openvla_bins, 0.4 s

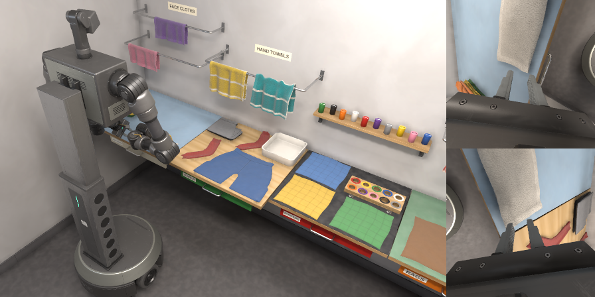R -373 -24 2112, 28 36 89, 49 -85 19, 26. L -583 -92 2200, 38 35 86, -46 87 -15, 30. Base. Camera 2112, 3 -80 -60

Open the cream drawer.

128 128 128 128 128 128 61 94 169 126 152 149 114 69 128 128 128
